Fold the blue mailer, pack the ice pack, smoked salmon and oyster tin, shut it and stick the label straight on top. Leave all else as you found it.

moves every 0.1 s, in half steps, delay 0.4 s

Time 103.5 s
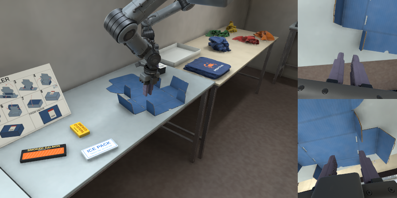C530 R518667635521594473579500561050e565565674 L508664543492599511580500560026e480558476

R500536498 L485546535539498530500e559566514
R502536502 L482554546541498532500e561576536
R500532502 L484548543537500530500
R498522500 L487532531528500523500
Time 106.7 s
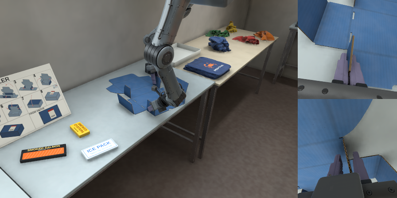C530 R525697643522594473578500562026e556574656 L514697560456571555578500563007e516587489

R500500500500500500496
hold
R500500500500500500496
hold
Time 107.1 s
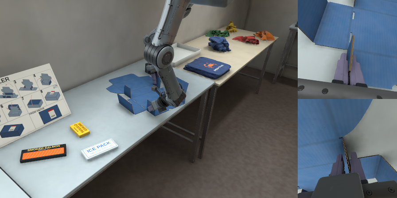C530 R525697643522594473578500562018e556574656 L514697560456571555578500563007e516587489

R500500500500500500497
hold
hold
R500500500502500502500 L498500500498500498500
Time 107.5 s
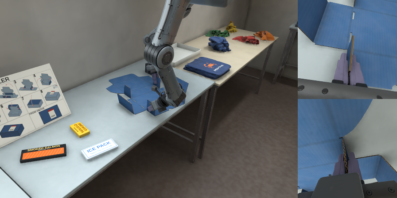C530 R525697643522594473578500562009e556574656 L514697560456571555578500563007e516587489

R502496498509500507500 L498498502489498491500
R504492496519500514500 L496496504477498484500
R504490496524500518500 L495494506470500477500e440474492
R505490494528500523500e577502537 L493494509466500473500
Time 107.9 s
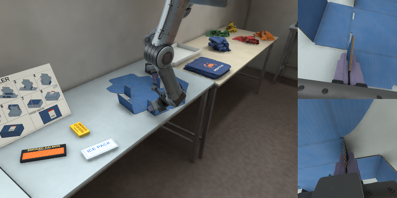C530 R525697643522594473578500562007e556574656 L514697560456571555578500563007e516587489

R505488492528500525500 L491492511464498472500
R509488489528498523500 L493492511464498472500
R507490487528498523500 L491494515467498471500
R508492483528498525500 L488496517465498471500
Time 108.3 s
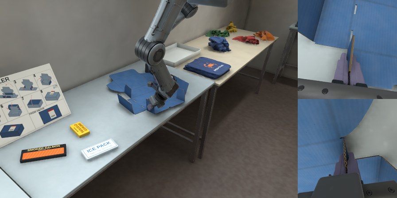C530 R526695642511599488578499562007e568574665 L513696561467585541578500562007e507583487

R510494483528498525500 L488498517464496472500
R510494481528498523500 L488500517466496473500
R510494481528496523500e487502493 L488502517466496473500
R508496479528496523500e467504487 L488504517464496474500
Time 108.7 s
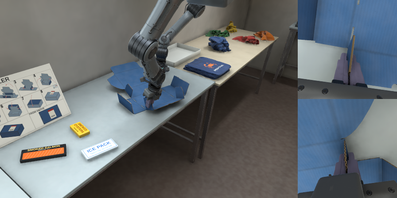C530 R527693641493599511579499562007e580574670 L511694563487598516579500562007e500580488

R506496482522496520500e467508483 L493506513472496479524
Re481504490 L499506508487496491500
hold
hold
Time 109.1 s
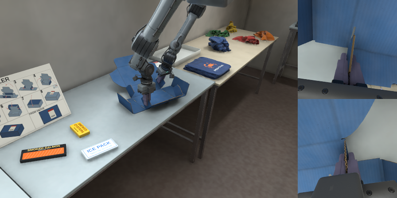C530 R530692638476591533579499561007e582575669 L509693565509599489579500561007e502583504

hold
hold
L489496513502498502514
L468490539506500505500
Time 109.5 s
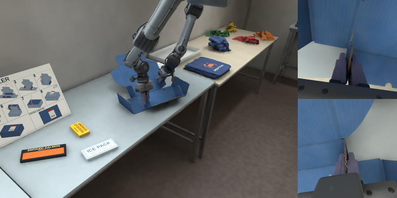C530 R531691636470587539579500561007e578576667 L508693567516597480578500562019e503583519

L450486564511500509486
L443486575515500511500
L441490575515500511500
L440494577517500514500
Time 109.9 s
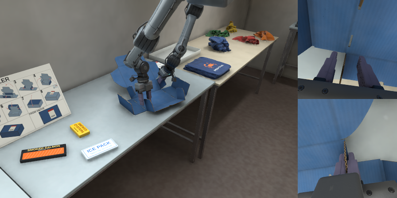C530 R531691636470587538578500562007e578576667 L506693569515597481578500563045e503582519

L445498571519500514500
L452500562517500514500
L466502545513500511470
L484502523
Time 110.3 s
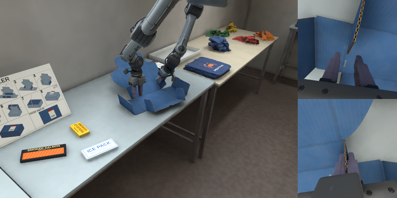C530 R530691636469587538578500562007e578576667 L493690585507599492578500563030e500579527

R500500500
hold
R500500500502500500523
hold
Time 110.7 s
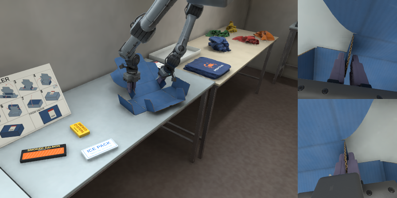C530 R530691636469587538578500562007e578576667 L484690596498600502578500563016e499576534

hold
hold
hold
hold
R509492489504500502514
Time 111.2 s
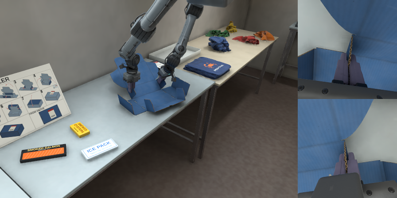C530 R530691636469587538578500562008e578576667 L484690597498600502578500562007e499576534

R527478466507500507500
R544470442511500509500 L500500500
R553470431515500511500
R555480427517500514496
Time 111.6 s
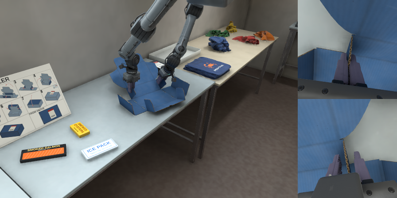C530 R530691636469587539578500562030e578576667 L484690597498600502578500563007e499576535

R555496431519500514500
R550510434521500514500
R548522438523500516500
R544528442521500516500e518534393
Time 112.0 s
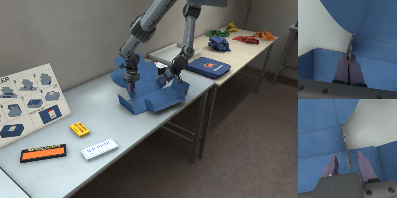C530 R539686625464581545578500562044e572578662 L484690597498600502578500563007e499576535

R539528449517500514500e527524410
R527522466513500509496e531518433
R516512483
R504504496500502500496
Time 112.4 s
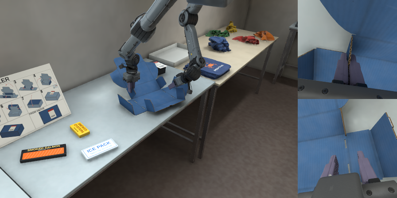C530 R551687611455568557578500563044e567586638 L484690597498600502578500563007e499576535

hold
hold
hold
hold
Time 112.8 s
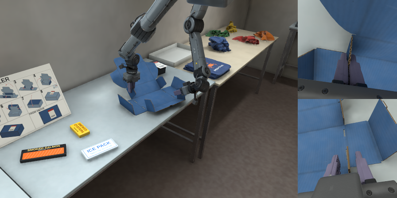C530 R557692603449559563578500563036e572590623 L484690596498600502578500563007e499576535

R500500502500500500512 L502500496513500509500
L505498490522500518500
R500500496 L510500483526500521500
L509500489524500518500
L509502495515500511500
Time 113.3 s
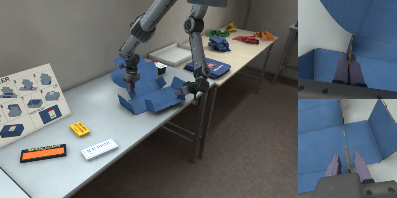C530 R557692603450559563578500562032e572590623 L484690597498600502578500563007e499576535

hold
L500500500
hold
hold
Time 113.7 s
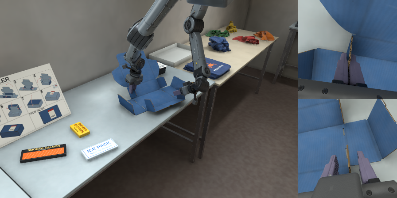C530 R557692603450559563578500562044e572590623 L485690594485597518578500563007e497579516

hold
R482482524491500491500
R461466551481500484500
R445464571477500484500
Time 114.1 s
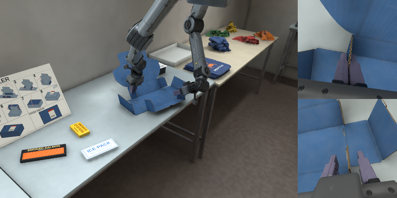C530 R557692603450559563578500562044e572590623 L486690594484597520578500563007e497579515

R447474567478500482492
R450488564479500484500
R452504562483500488500
R456516556487500491500e527476557
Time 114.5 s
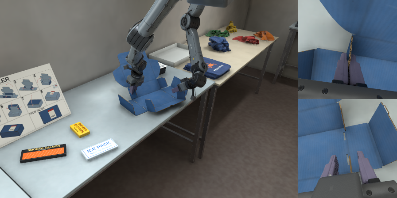C530 R553688608454566559578500562044e566586636 L486690594484597520578500563007e497579514

R461524551489500491500e526484539
R463526547489500491500
R470524541491500493464
R484514525
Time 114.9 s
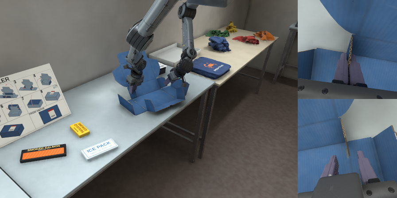C530 R541685623462579548579500562044e566577659 L485690594483597520578500563007e497579515

hold
hold
R502500502500500500500 L498500500502500502514
hold
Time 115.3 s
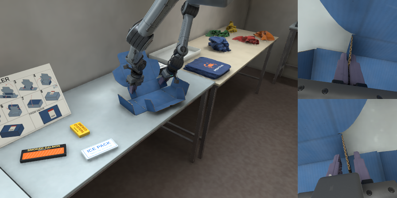C530 R533691633468585541579500562022e571575665 L486690594484597520578500563007e497579515

hold
hold
L500500502498500498500
L498504502481500486500
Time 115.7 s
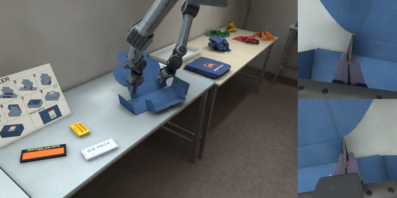C530 R532691634468585541578500562006e572575666 L486690594484597520578500562007e497579515

L498504504468500475480
R498500502 L501498506478500480500
L504498500491500493500
hold
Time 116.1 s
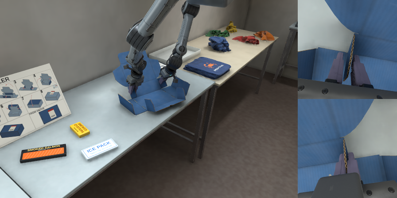C530 R533691634468586540578500562006e572575666 L486690594484597520578500563021e497579515

hold
hold
R500500502502500500524
hold
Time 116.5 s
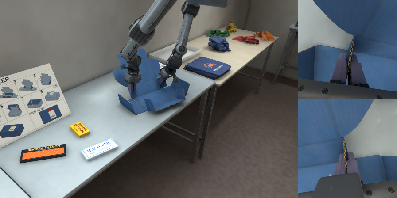C530 R532691634468586540578500562006e572575666 L486691595496600505578500562008e498577528

hold
hold
hold
hold
R503498494502500500514
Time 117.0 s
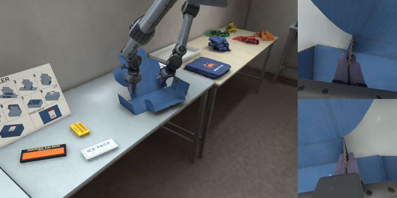C530 R532691634468586540578500562006e572575666 L486691594496600505578500562007e498577529

R519484474506500505500
R537472449509500509500
R550470434513500511500
R553474429517500512486
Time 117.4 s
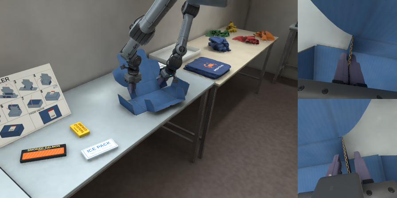C530 R532691634468586541578500562037e572575666 L485690594496600504578500563007e498577529

R555488429521500514500
R555504433521500516500
R550518436521500516500
R546528442521500516500
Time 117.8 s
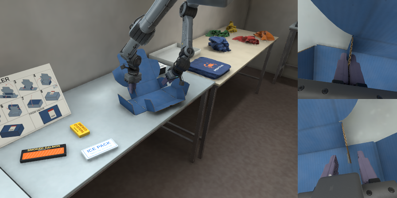C530 R541686623462580547578500562044e567577661 L486690595496600504578500563007e498577529

R541530448519500516500 L500500500
R534526455517502512500e547522406
R519514474509502507500e529510447
hold
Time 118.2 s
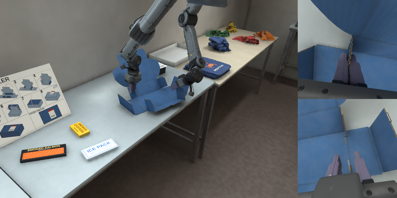C530 R553687608453566559578500563030e564585639 L485690594496600504578500563007e498577529

hold
hold
hold
hold
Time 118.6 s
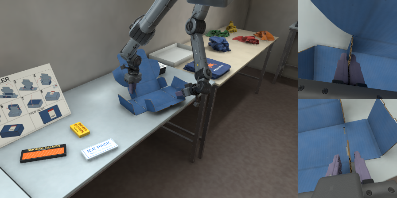C530 R559692600448556565579501562030e574590619 L486690594497600504578500563007e498577529

R500502500502500500500
R502502498502500500470
hold
hold
hold
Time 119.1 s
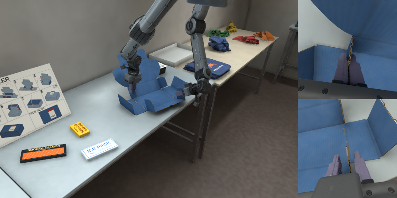C530 R559692601449556565579500562030e574590619 L486690594496600504578500562007e498577529

hold
hold
R500500502498500498500
R495500508485500487500 L500502500506500505500
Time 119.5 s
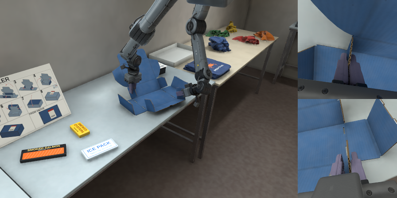C530 R559692600449556565579500562012e574591618 L486690594497600504578500563007e498577529

R491500513470502475500 L502502498509500507500
R490502517464502472500 L502500496511500509500
R490504517462502472500 L502500496511502509500
R491508515463502470500 L505502494511502509500
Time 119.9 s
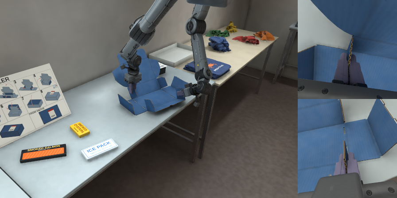C530 R559692600449556565578500562006e574590619 L486690594497600504578500562007e498577529

R491508515465500471500 L504502496511500509500
R491510513464500472500e555478580 L505500494511500507500
R489512513462500472500e562480562 L505500494511500507500
R489516515463502470500e562486542 L505502494511500509500
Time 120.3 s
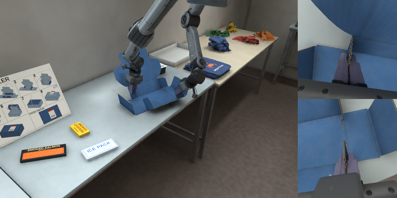C530 R557692603463580547579500562006e569586641 L486691594491599511578500562007e497579521

R491518515463502470500e544492524 L505502494511502509500
R491520513464502472500 L505502494511502507500
R493520511468502475500 L505500494511502507500
R495518510474502479500 L505500494511502507500
